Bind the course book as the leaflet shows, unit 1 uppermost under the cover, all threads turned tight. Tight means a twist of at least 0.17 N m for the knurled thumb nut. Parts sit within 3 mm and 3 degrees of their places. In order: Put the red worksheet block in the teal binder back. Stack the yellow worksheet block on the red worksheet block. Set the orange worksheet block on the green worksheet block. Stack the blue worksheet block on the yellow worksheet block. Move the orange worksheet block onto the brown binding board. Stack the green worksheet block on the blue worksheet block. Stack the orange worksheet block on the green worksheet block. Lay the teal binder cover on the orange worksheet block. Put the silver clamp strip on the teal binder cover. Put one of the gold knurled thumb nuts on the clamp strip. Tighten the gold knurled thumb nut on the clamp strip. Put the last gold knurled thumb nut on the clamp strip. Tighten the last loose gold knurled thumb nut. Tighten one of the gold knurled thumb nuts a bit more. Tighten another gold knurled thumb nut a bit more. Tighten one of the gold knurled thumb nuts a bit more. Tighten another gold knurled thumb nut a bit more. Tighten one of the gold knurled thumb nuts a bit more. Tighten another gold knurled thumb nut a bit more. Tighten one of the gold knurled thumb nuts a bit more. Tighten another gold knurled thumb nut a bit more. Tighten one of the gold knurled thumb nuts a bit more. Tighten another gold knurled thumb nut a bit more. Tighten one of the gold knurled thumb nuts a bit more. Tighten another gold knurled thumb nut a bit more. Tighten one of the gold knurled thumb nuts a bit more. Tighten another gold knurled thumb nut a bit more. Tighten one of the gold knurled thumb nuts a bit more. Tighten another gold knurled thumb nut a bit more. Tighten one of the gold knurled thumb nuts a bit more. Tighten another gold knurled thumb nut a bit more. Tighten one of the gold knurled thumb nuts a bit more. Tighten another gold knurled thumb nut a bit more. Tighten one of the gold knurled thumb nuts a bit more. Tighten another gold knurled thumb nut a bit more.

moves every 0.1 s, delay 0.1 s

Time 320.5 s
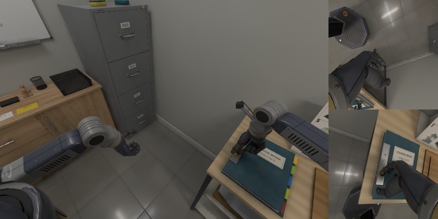C542 R581631326459586470570550550045t515517625i524577626m506577625r490540566l478539560e622576259 L467624340549543575517410540047t515484624i521422625m504422625r487422622l472420609e386593272

R505499494500441500500e503496495
R506499496501441501500e502496497
R507499497501442501500e501497499
R507500498500442500500e499498503
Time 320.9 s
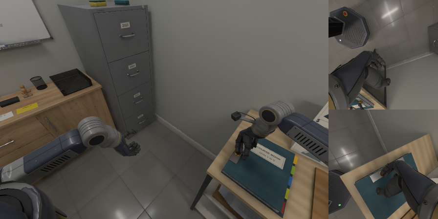C542 R584630324491586450514550585045t515517625i524577626m506577625r490540566l478539560e623574258 L467624340549543575517410540047t515484624i521422625m504422625r487422622l472420609e386593272

R507499500500441500500e498499505
R506499502501441500500e497499507
R505500504501441500500e496500509
R505500504500441500500e496499509
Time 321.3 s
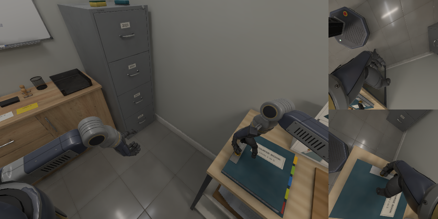C542 R589630325533587462443550565045t515517625i524577626m506577625r490540566l478539560e622574259 L467625340549543575517410540047t515484624i521422625m504422625r487422622l472420609e386593272

R503499505500441500500e495498511
R502499506500441500500e495497511
R501500506500441500500e495496511
R499500506500441500500e496497508
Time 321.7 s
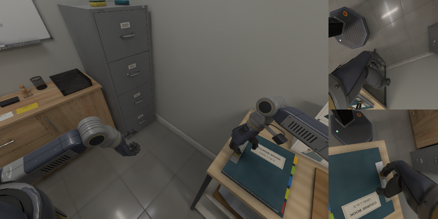C542 R591630329550587501414550497045t515517625i524577626m506577625r490540566l478539560e620573264 L466624340549543575517410540047t515484624i521422625m504422625r487422622l472420609e386593272

R497499505500441500500e496496508
R496499504500445501500e496496508
R498500502500466501500
R499500501500488500500
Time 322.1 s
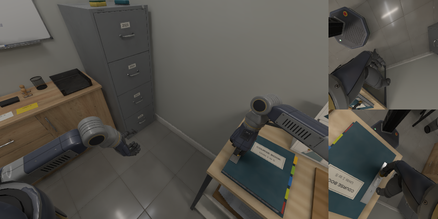C542 R589630333531587538445550433045t515517625i524577626m506577625r490540566l478539560e619571267 L467625340549543575517410540047t515484624i521422625m504422625r487422622l472420609e386593272

hold
hold
R500505499
R500510499501505500500
